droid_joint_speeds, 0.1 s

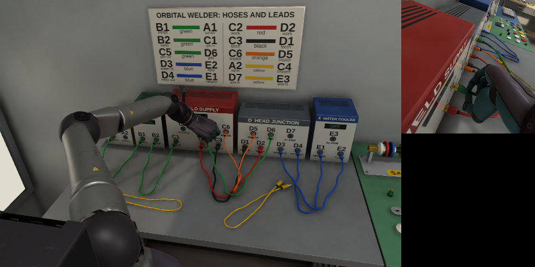R joints -36 83 -72 60 39 51 93, 754 -33 94, 38 0 -93, 0 -100 0, 0, tips 15 37 106, 18 56 109, 6 45 63, -10 43 56, -22 41 51. Torso joints 693. Base. Camera -269 -260 761, 83 21 -53, 21 -98 -5

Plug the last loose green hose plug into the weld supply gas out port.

[0.07, 0.03, -0.01, -0.17, -0.02, 0.08, 0.06, 1.00, 0.000, 0.000, 0.000, 0.000, 0.000, 0.000, 0.000, 0.000, 0.000, 0.000, 0.000, 0.000, 0.000, 0.000, 0.000, 0.000, 0.000, 0.000, 0.00]
